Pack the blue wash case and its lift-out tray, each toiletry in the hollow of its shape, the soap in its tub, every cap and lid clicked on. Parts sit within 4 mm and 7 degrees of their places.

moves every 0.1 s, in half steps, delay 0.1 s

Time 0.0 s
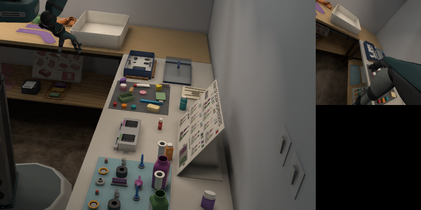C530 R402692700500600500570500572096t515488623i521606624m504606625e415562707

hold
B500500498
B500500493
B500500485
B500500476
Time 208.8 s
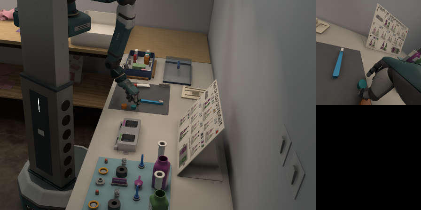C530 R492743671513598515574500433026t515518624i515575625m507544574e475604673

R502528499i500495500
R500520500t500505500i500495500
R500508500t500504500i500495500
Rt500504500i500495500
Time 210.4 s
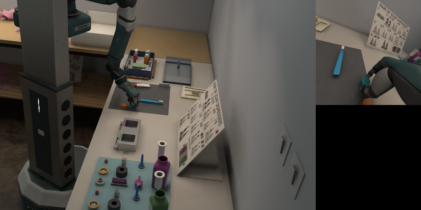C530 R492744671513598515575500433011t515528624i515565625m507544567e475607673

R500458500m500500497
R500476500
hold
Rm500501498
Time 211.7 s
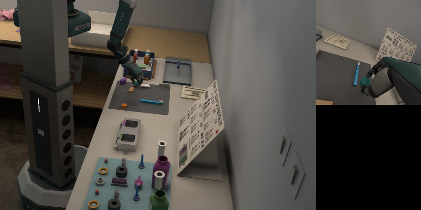C530 R494722694510598517588499452012t515528624i516565625m507545562e475585689

R516496640503460501500
R517500641502460499500
R517502641502460499500
R516502640502462499500
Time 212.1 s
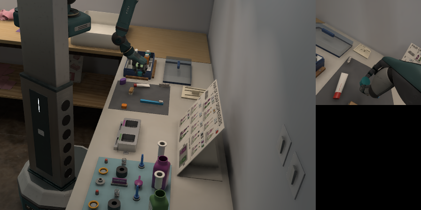C530 R498721722504598519598500480012t515528624i516565625m507545562e477583712

R514500640502464499500
R515500642502466499500
R515500642502466499500
R514500640500468500500
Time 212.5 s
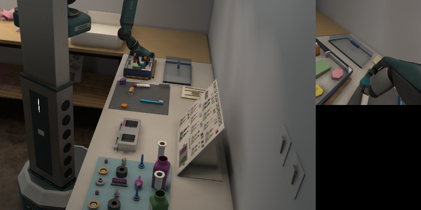C530 R501721751499598520600500506012t515528624i516565625m507545562e474582733

R512500641501470502500
R512502641503474501500
R512502641502474499500
R512500639502476499500t503518494
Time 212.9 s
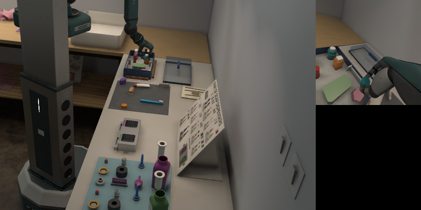C530 R504721779494598520596500526012t515528624i516565625m507545562e468583749

R512500639502478499500
R513500638502480499500
R512502634502482499500
R510506620500484500500
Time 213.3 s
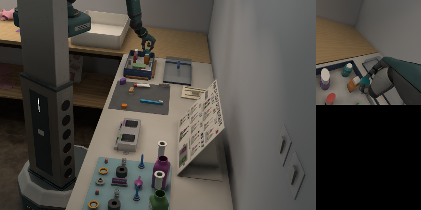C530 R506721808492598519591500542011t517529624i516565625m507545562e462588761

R507514598500488500500
R505522563502492499500
R504526532
R502516514t501517495i502482494
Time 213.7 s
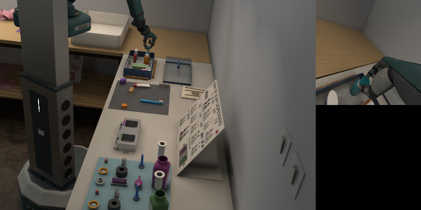C530 R508725825490598518587500549011t517529624i516565625m507545562e459596768

R499506504
hold
hold
hold
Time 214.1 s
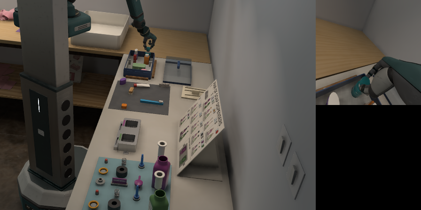C530 R508726827490598518587500549011t517528624i515565625m507545562e459599769

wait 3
R501502497498498501500
R501506497t500517495
R502508499
R500510500
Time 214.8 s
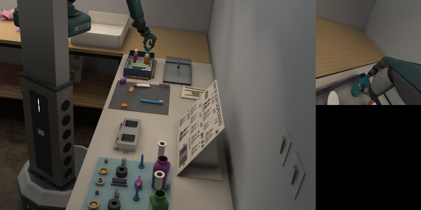C530 R508727826490598517587500549012t517528624i515565625m507545562e459600769

R500510500
R500508500
R500508500
R500510500
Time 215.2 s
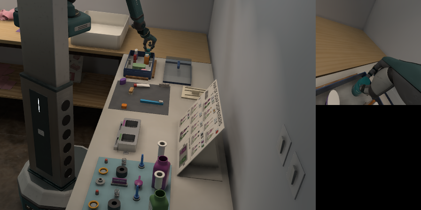C530 R508729826490598517587500549012t516528624i515565625m507545562e459601769

R500510500
R500510500
R499510498
R499514498
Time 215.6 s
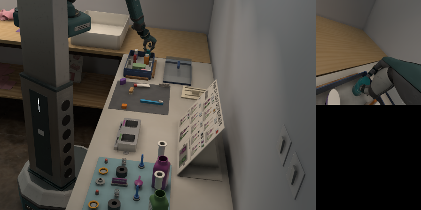C530 R508731826490598517587500549011t516528624i515565625m507545562e460603770

R499516498
R499518498
R499522498
R499522498
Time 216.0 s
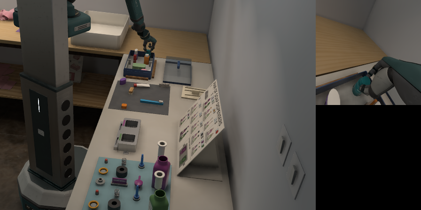C530 R508732826490598518587500549012t516528624i515564625m507545562e460604770

R503502501500500500500
R500502500
hold
hold
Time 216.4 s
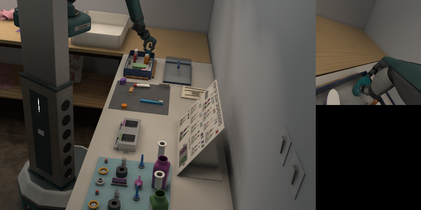C530 R508732827490598518587500549012t516528624i516564625m507545562e460604770

hold
R500504500498500501500
hold
R497502499
R497500499i502484495
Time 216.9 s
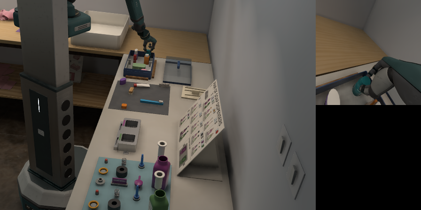C530 R508732827490598517587500549012t516528624i516564625m507545562e460604770

R499500498t500508498i501492498
R499500498t500499500i501500500
Rt500497500i500502500
Rt500496500i500504500
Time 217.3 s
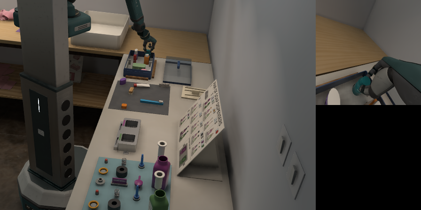C530 R508732826490598517587500549014t516526624i516565625m507545562e460604770

Rt500494500i500506500m500499503
Ri500506500m500499506
Rt500497500m499500507
Rt499499500m499500506
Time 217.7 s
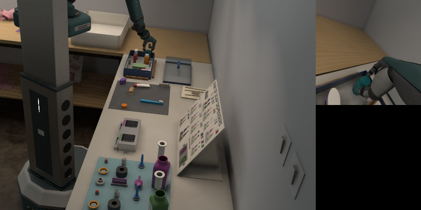C530 R508732826490598517587500549022t516521624i515572625m507544567e460604770

Rm500500506
hold
hold
R503484489
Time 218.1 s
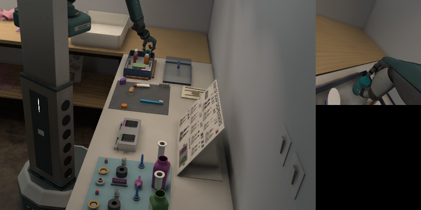C530 R508732826490598517587500549023t515520624i515573625m507544573e460604770

R508466470498504501500m500500501
R515450435498510501500
R522446401498514501500t500494500i500507500
R526460381497518499500t500490500i500510500
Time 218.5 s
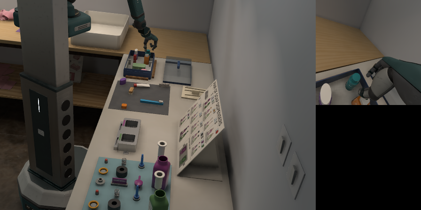C530 R510724816491598517589500545023t515520624i515573625m507544574e461596766

R529482372497520499500i500509500
R533496370497522499500
R538500371498522501500
R549500374496524499500
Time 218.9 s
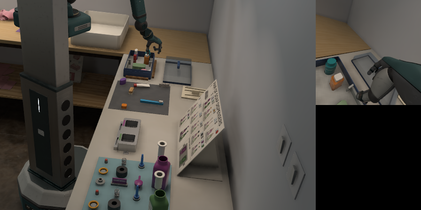C530 R517720790495598517595500531037t515511624i515583625m507544574e466587754

R563500378496524499500
R576500388496522499500
R589500395496522499500
R596498403497520499500
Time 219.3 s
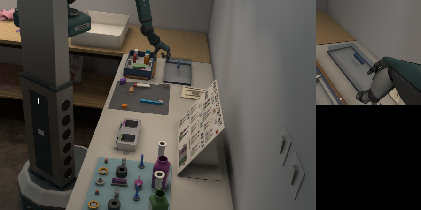C530 R531720766497599516599500515038t515510624i515583625m507544574e473586740

R601498408497520499500
R604498409498518501500
R604502411498516501500
R604508411497516499500
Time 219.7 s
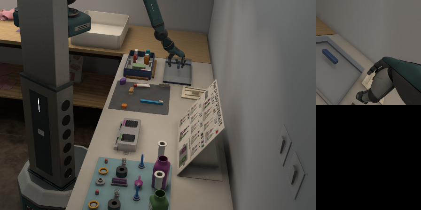C530 R552720747499599515600501500038t515510624i515583625m507544574e479591728

R602520412497514499500
R595544414497512499500
R583566422497512499500
R558570442499510498500
